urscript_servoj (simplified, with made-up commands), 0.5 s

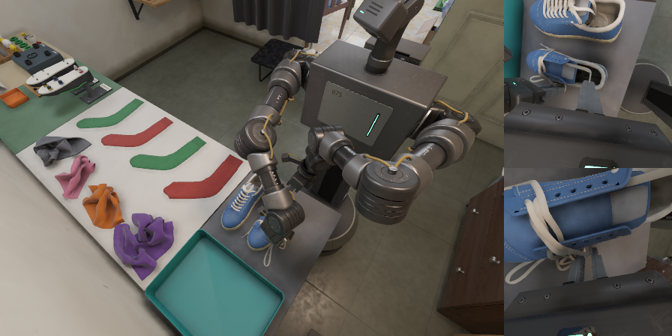R joints 92 -12 -121 63 -70 37 70, 475 13 43, -37 -4 -93, -92 -7 37, 14. L joints 105 -6 -103 127 -70 -18 134, 373 -47 140, 27 -24 -93, -96 -7 -26, 0. Torso joints 719. Base. Camera 767 147 920, -41 -39 -83, -65 76 -4
right: servoj([1.6142, -0.2113, -2.1075, 1.1011, -1.2299, 0.6396, 1.2248])
right: rq_move(223)
left: servoj([1.8250, -0.1062, -1.8045, 2.2194, -1.2148, -0.3216, 2.3394])
left: rq_move(255)
set_torso([0.719])
set_base([0.000, 0.000, 0.0000])

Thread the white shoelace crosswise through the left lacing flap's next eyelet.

right: servoj([1.6281, -0.2163, -2.1077, 1.0917, -1.2389, 0.6567, 1.2163])
left: rq_move(254)
set_base([0.000, 0.000, 0.0001])
